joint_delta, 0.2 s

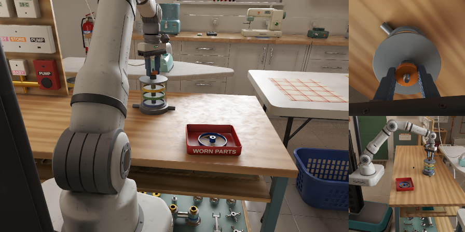R joints -13 36 74 0 71 -48, 670 141 168, 0 0 -100, -88 48 0, 34. Torso joints 405. Base. Camera -239 -246 431, 86 28 -43, 31 -95 2

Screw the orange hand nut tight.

R502497504504497791466 B500500500
